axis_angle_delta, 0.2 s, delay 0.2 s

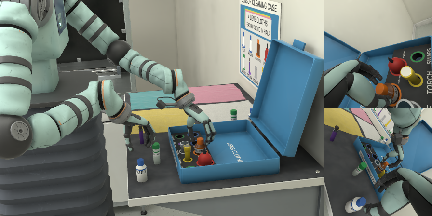R 253 -156 112, 0 0 -100, 91 41 0, 38, tips 12 14 105, 18 64 106, 4 64 105. L 445 -78 71, -1 -2 -100, -78 63 -1, 36, tips 13 -15 105, 18 -64 106, 4 -63 105. Base. Camera 224 -1177 591, 9 94 -34, 99 -12 -7

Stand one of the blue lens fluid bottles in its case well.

right position: -0.1 0.0 -0.2; rotation: -0.77 -0.63 0.03 0.1; gripper: 3.8; thumb: 0.0 0.0 0.0; index: 0.0 0.0 0.0; middle: 0.0 0.0 0.0
left position: 0.0 0.0 0.9; gripper: 3.6; thumb: 0.0 0.1 0.0; index: 0.0 0.0 0.0; middle: 0.0 0.0 0.0
base: 0.0 0.0 0.0
